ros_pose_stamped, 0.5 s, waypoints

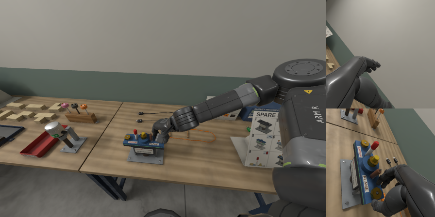R 395 -97 981, 0 0 -100, 87 50 0, 35, tips 15 22 124, 23 71 126, 6 72 125, -9 40 66, -21 39 60. L 332 184 1447, 71 -70 -8, -70 -68 -19, 96, tips 15 12 123, 21 -106 124, 4 -106 125, -13 -107 122, -28 -104 102. Base. Head -15 38. Camera 83 -22 1428, 75 -20 -63, -26 -97 1
right_pose: {position: {x: 0.3951, y: -0.0967, z: 0.9810}, orientation: {x: 0.500, y: 0.866, z: 0.000, w: 0.001}}
right_gripper: {position: 0.0348}
right_thumb: {thumb_x: 0.0153, thumb_y: 0.0217, thumb_z: 0.1241}
right_index: {index_x: 0.0233, index_y: 0.0714, index_z: 0.1255}
right_middle: {middle_x: 0.0061, middle_y: 0.0717, middle_z: 0.1255}
right_ring: {ring_x: -0.0095, ring_y: 0.0404, ring_z: 0.0661}
right_little: {little_x: -0.0211, little_y: 0.0389, little_z: 0.0595}
left_pose: {position: {x: 0.3320, y: 0.1844, z: 1.4475}, orientation: {x: 0.649, y: -0.346, z: 0.648, w: 0.197}}
left_gripper: {position: 0.0960}
left_thumb: {thumb_x: 0.0151, thumb_y: 0.0120, thumb_z: 0.1231}
left_index: {index_x: 0.0211, index_y: -0.1056, index_z: 0.1242}
left_middle: {middle_x: 0.0040, middle_y: -0.1062, middle_z: 0.1253}
left_ring: {ring_x: -0.0125, ring_y: -0.1069, ring_z: 0.1215}
left_little: {little_x: -0.0281, little_y: -0.1044, little_z: 0.1022}
base: {forward: 0.0000, left: 0.0000, turn_left: 0.000}
head: {pan: -0.262, tilt: 0.662}

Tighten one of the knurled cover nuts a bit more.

right_pose: {position: {x: 0.3953, y: -0.0962, z: 0.9720}, orientation: {x: 0.500, y: 0.866, z: 0.000, w: 0.002}}
right_gripper: {position: 0.0286}
right_thumb: {thumb_x: 0.0153, thumb_y: 0.0267, thumb_z: 0.1241}
right_index: {index_x: 0.0234, index_y: 0.0654, index_z: 0.1255}
right_middle: {middle_x: 0.0061, middle_y: 0.0657, middle_z: 0.1255}
right_ring: {ring_x: -0.0095, ring_y: 0.0399, ring_z: 0.0656}
right_little: {little_x: -0.0214, little_y: 0.0389, little_z: 0.0591}
left_pose: {position: {x: 0.3323, y: 0.1844, z: 1.4475}, orientation: {x: 0.649, y: -0.346, z: 0.648, w: 0.197}}
